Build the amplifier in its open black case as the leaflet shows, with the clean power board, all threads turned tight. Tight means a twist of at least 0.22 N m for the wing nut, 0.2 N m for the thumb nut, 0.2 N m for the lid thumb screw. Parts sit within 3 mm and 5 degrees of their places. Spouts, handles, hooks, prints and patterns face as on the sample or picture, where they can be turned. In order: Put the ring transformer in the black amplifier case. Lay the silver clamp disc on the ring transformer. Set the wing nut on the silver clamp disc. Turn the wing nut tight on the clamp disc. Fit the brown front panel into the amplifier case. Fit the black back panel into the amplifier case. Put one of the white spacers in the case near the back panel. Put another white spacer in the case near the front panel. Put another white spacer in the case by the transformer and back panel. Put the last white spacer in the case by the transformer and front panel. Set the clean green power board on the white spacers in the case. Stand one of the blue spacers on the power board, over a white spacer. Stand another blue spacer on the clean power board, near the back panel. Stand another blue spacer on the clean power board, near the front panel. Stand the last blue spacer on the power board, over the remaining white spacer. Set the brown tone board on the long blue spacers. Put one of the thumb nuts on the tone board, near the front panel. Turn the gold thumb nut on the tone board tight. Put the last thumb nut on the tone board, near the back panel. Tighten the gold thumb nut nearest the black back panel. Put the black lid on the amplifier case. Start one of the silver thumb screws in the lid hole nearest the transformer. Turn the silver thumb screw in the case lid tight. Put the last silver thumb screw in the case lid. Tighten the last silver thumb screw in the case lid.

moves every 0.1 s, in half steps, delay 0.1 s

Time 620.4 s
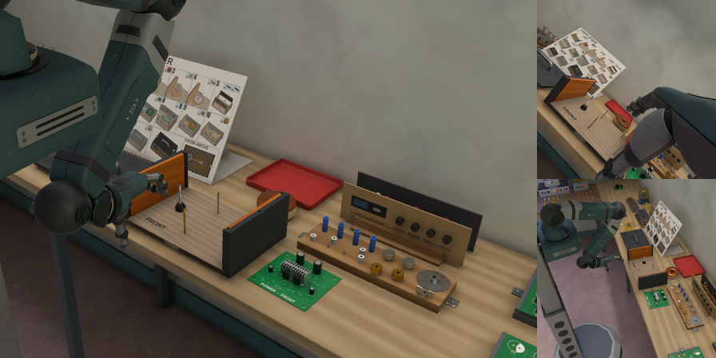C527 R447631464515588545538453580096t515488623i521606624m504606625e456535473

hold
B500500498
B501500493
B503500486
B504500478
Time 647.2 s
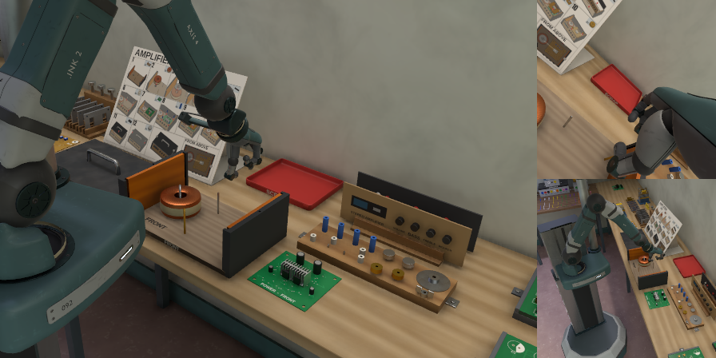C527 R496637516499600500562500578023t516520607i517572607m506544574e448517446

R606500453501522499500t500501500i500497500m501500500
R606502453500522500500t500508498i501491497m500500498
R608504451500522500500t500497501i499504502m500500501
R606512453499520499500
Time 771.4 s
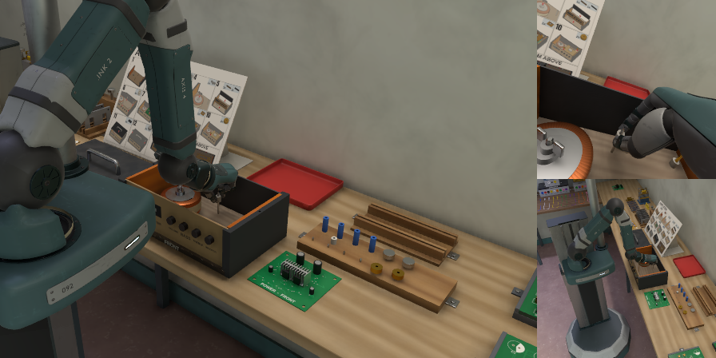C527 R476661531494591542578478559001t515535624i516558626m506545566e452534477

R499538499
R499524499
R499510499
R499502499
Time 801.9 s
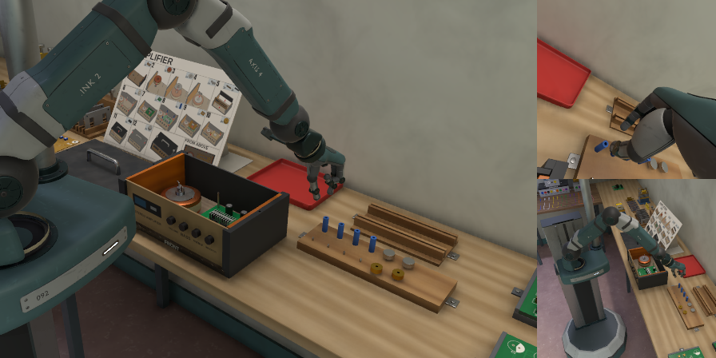C527 R538647517504600507582492556011t515527624i516561625m506544574e464535456

R504522499t501509498i501494498m500500499
Rt500501501i499505501m500500501
R500500500500500500500t500499501i500502501
Rt500503499i501497499m500500499
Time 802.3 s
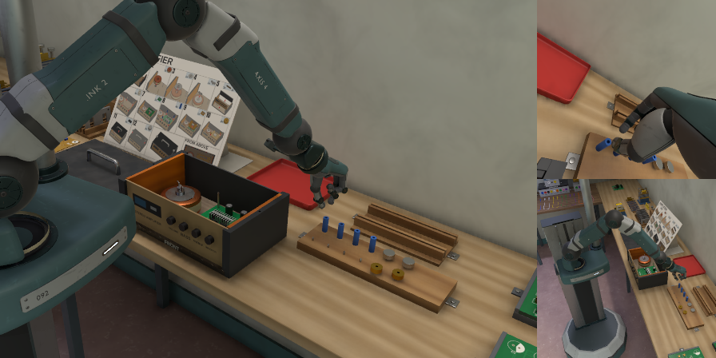C527 R538650517505600507582492556007t516531624i516560625m506544574e465537457

Rt500500501i500503501m500500501
R499502499
R499512499m500500501
R500526500i499502500
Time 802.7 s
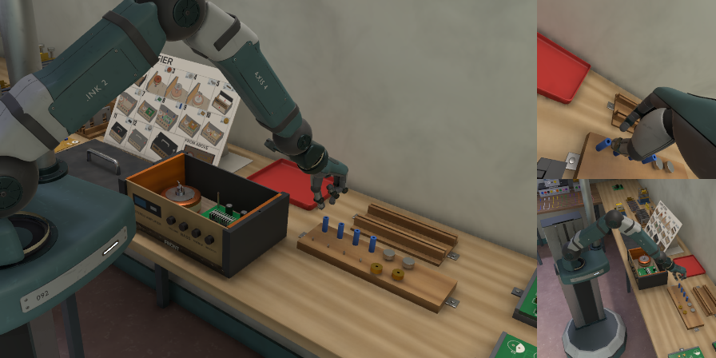C527 R538651516505600507582492556008t515531625i516563626m506544575e465537457

R500540503
R500546503501500499500
R499538501
R499524499
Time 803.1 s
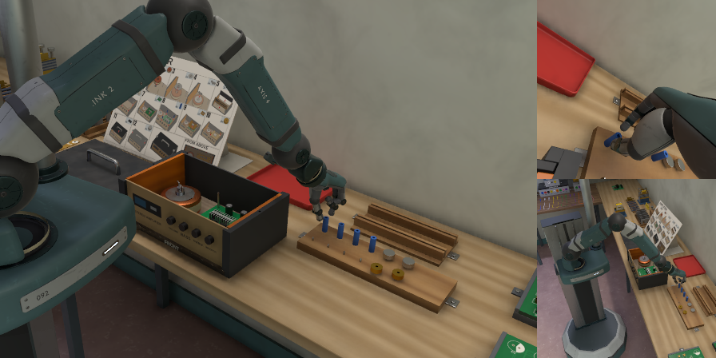C527 R538660517505600508582491556008t515530625i515563625m506544575e468543459

R499512499
hold
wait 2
Rt500507499i501496500
hold
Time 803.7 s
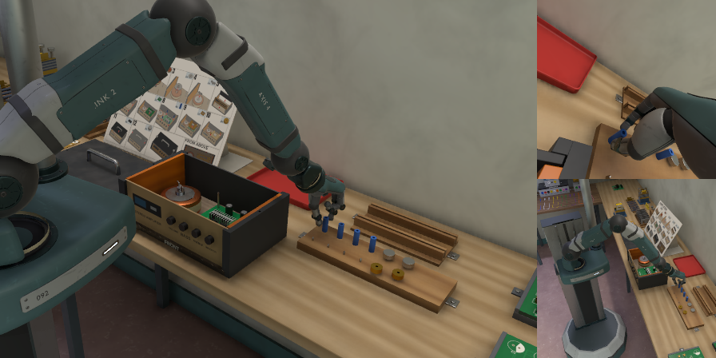C527 R538661517505600508582491556008t515531625i515563625m506544575e469544460

Ri501496500
Rt500502500i500497500
Rt500502499i500496499m500500499
Rt500504499i500495498m500500497
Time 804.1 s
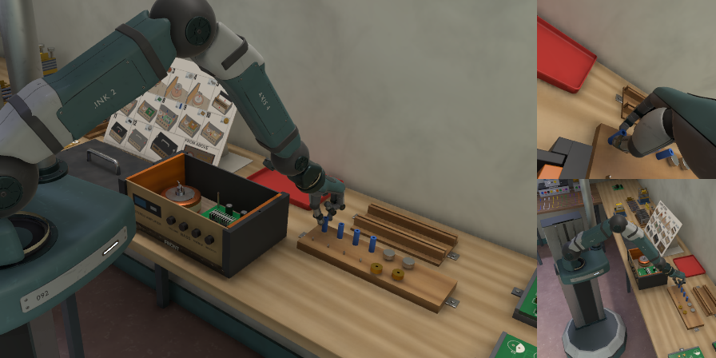C527 R538661517505600508582491556002t515535624i516560626m506544575e469544460

R500492500t501506498i501494498
R500476500m500500497
R499452499m500500497
R497428500t500506499m500500497
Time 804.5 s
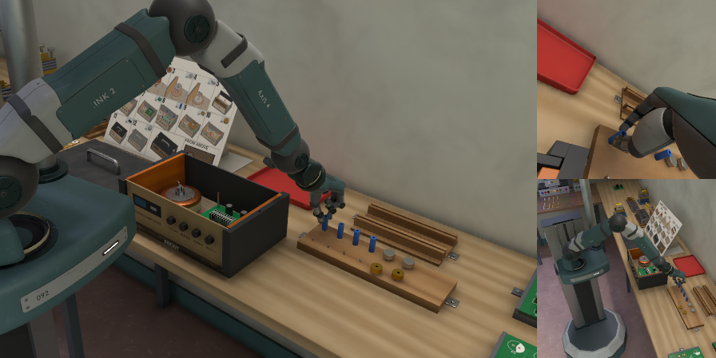C527 R538658517506600508582491556001t516536624i516559625m506544571e467540458

R494410500m500500497
R489402502500498500500
R469414507500496500500m500500497
R437442515500490500500
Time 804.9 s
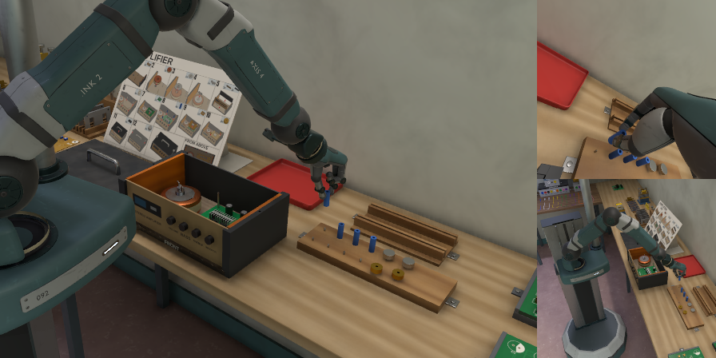C527 R536639517506599508582490557001t515536625i516559625m506544568e459528454

R412470520500486500500
R403488522500486500500
R399498523499484501500
R397500525500484500500
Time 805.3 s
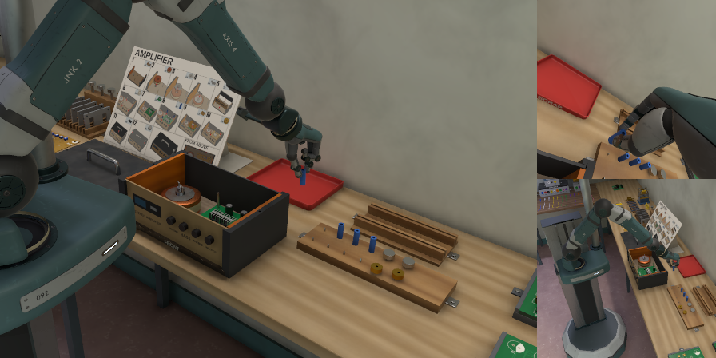C527 R518633521505599509576490565001t515536625i516559625m506544566e449521453

R394500525500482500500
R394500525500482500500
R394500525500482500500
R394500525500480500500
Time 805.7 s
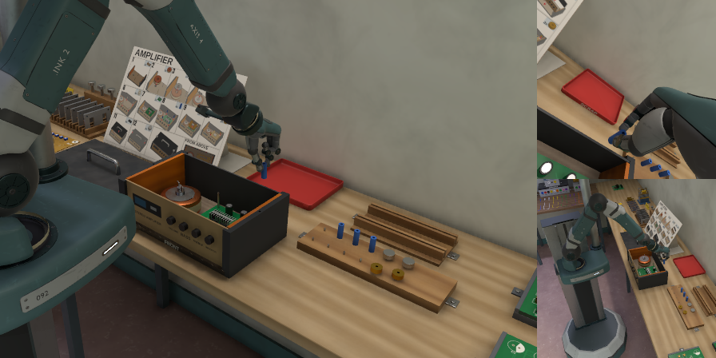C527 R496633526505599510566490574001t515536625i516559625m506544566e440517453

R403512522500482500500
R417532520500484503500
R443544515500490503500
R473540509
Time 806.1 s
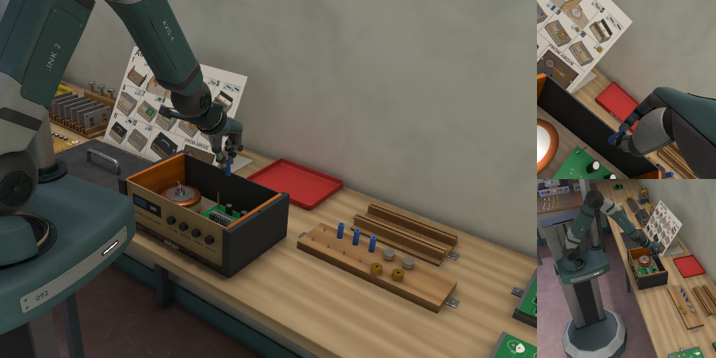C527 R478637531503599510557490582001t515536625i516559625m506544566e436517457

R491530503500498500500
hold
hold
hold
